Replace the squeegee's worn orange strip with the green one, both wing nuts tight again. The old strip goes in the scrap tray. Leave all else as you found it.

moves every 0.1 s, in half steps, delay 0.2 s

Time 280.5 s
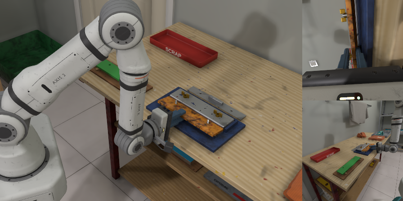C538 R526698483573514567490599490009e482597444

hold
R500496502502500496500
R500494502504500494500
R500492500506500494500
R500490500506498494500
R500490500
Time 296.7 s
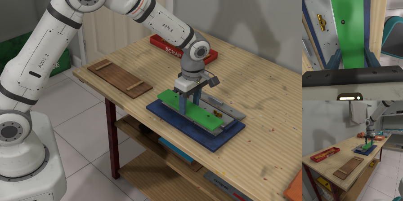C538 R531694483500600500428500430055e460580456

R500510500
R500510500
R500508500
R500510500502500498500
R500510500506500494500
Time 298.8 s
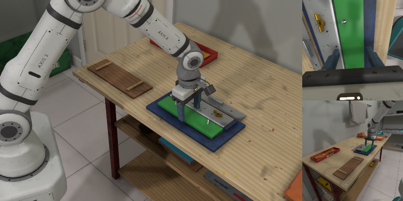C538 R531697483508599507429511431062e459579455

R557478559494500506500
R573498575492500508500
R579504579492500508500
R573512575494500506500
R567526567496500504500
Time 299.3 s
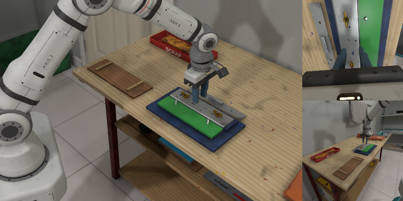C538 R546690497502600502428503430030e469589463

R551532553498500502500
R533526533
R516516516
R506508506
hold
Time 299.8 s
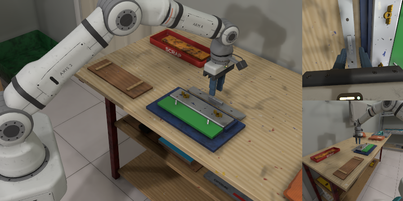C538 R557696508500600500428500430030e479605471

hold
hold
hold
R500510500
R500522498
R500534498
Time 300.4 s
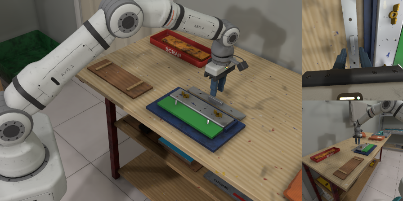C538 R558697509500600500428500430030e479605471

R500536498
R500534500
R500526500
R500514500
hold
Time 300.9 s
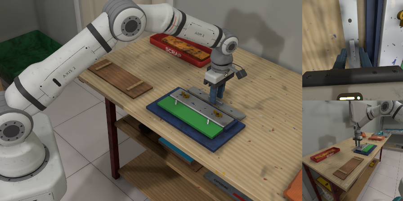C538 R558705508500600500428500430030e481608472

hold
R500500500500500500470
hold
hold
hold
hold
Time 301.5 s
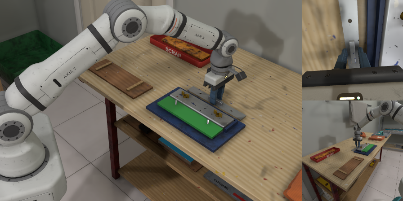C538 R558706508500600500428500430012e481609472

hold
R500492500
R500482500
R500460500
R498440500
R492428492
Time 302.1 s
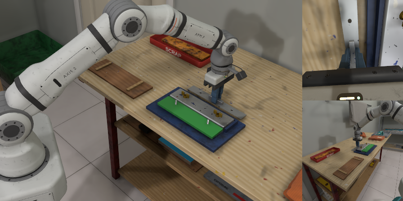C538 R558703509500600500428500430011e481607472

R480430480
R461448459
R439472441
R427490429
R423498425
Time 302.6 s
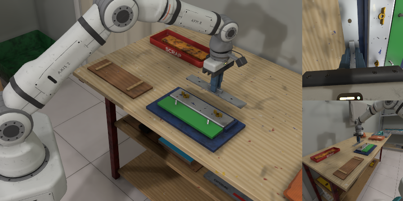C538 R552689503500600500428500430011e472594466

R429500431
R441502441
R459506459
R478514478
R492514492
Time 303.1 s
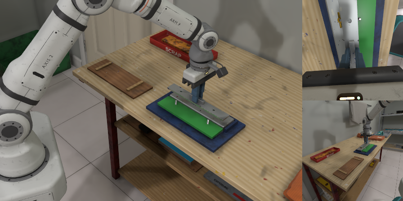C538 R535689487500600501428501430011e461581457

R498508498
hold
hold
hold
R500500500
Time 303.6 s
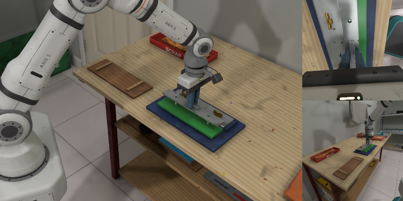C538 R533692485500600500428500430011e461581457

R500504500
R502508500
R500508500
R500508500
R500510500
R500510500
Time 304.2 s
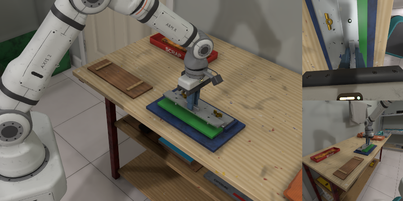C538 R533694485500600500428500430011e462582457

R500510500
R500510500
R500510500
R500510498
R500508500
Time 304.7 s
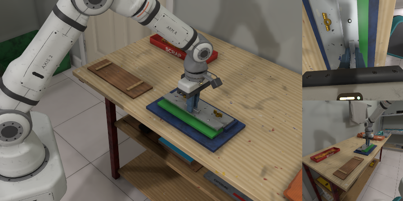C538 R533697485500600500428500430011e464583458

R500508500
R500504500
hold
hold
hold
R500502500500500500517
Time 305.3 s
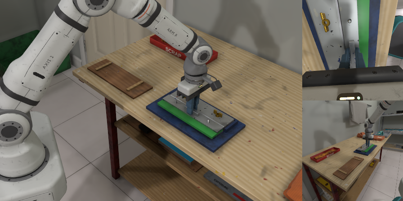C538 R533698485500600500428500430011e464584458

hold
hold
hold
hold
hold
R500494500
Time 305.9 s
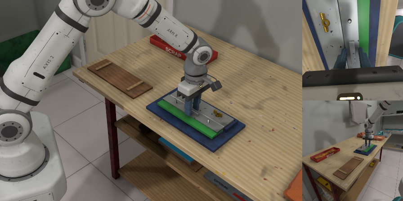C538 R533698485500600500428500430028e464584458

R498484500
R504470500
R512458498
R534460493
R562476485
R578494483
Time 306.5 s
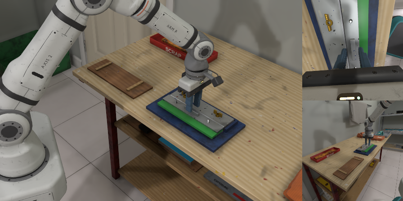C538 R535692485500600500428500430028e463582457

R578500483
R560498487
R542498491
R522500494
hold
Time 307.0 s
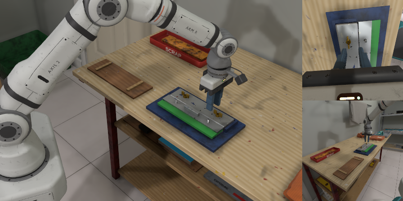C538 R552690481500600500428500430028e473591456

hold
hold
hold
R502510500
R504520500
R504530500
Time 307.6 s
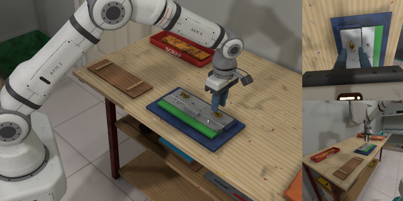C538 R554690480500600500428500430028e474591456

R502530500
R498528500
R498524500
R500514500
R500504500
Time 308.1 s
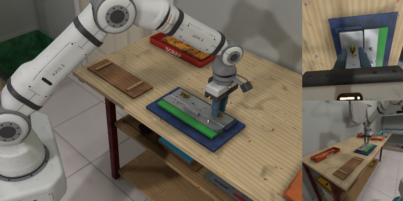C538 R554697480500600500428500430028e476594457

hold
R498498500500500500472
hold
R500500500
hold
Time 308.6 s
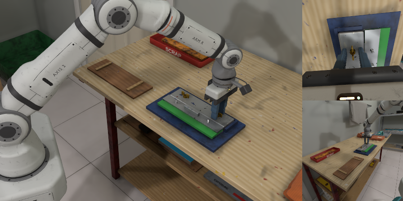C538 R554698480500600500428500430021e477595457

hold
hold
R500498500
R500490500
R498480498
R488472490
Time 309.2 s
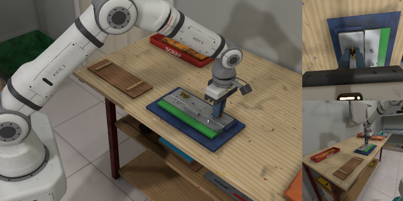C538 R555697480500600500428500430013e476594457

R476472478
R465482465
R459492461
R467502469
R482508482
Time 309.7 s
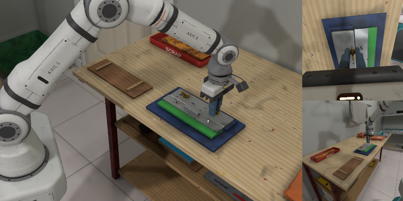C538 R548693474500600500428500430013e471587453

R494508494
R498504498
hold
hold
hold
R500502500
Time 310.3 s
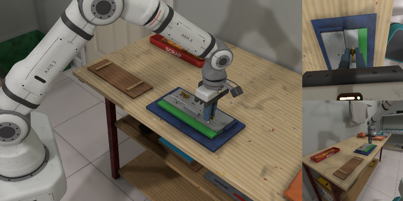C538 R546694472500600500428500430013e469586452

R500504502
R500508502
R500510500
R498512500
R498512500
R500514500
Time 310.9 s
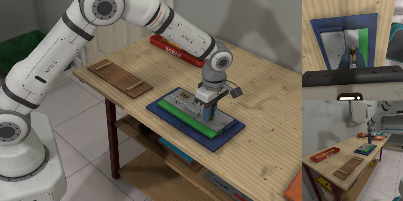C538 R545696472500600500428500430013e470587452

R500510500
hold
R500510500
R502500500
hold
hold
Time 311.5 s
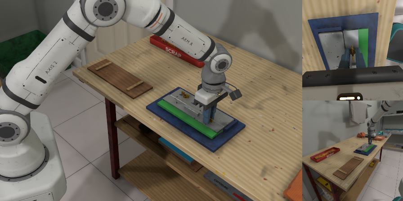C538 R545697472500600500428500430013e471587453

hold
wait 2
R502500500500544498500
R502502500500590498500
R502502500500614498500
R502502500500618500500
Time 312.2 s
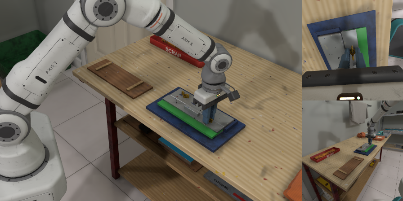C538 R545697472500600500412500453013e470587453

R502502500500618500500
R502502500500610498510
R502502500500572498506
R502502500500532500500
hold
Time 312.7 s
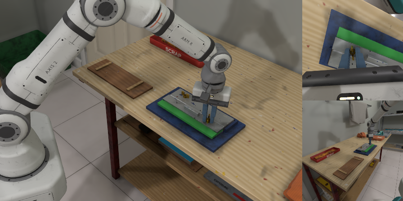C538 R545697472500600500409501542013e470587453

hold
hold
hold
hold
R498496500
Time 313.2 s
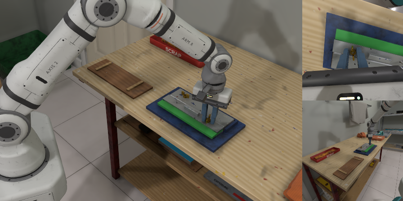C538 R546697472500600500410500543019e471588453

R498482500
R500468498500500500481
R508468496
R516482492
R530496487
R534504483
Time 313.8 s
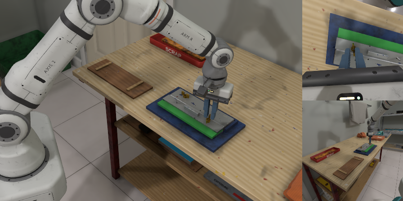C538 R547692472500600500410500543002e469586452

R524514482
R502520486500498498500
R476516488500490498500
R458506489500482500500
R450500499500476500500
